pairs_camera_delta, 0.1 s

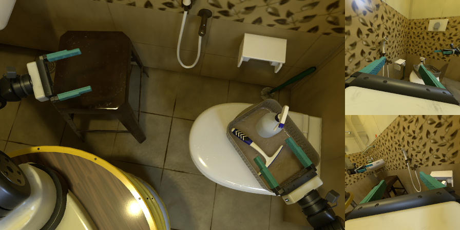R 302 107 851, -50 -81 31, 86 -44 25, 110. L -274 -135 868, 95 -28 16, 30 95 -11, 110. Camera 1215, 0 -28 -96

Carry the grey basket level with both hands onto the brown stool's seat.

R: position x=+0 y=+0 z=+0 | L: position x=+0 y=+0 z=+0
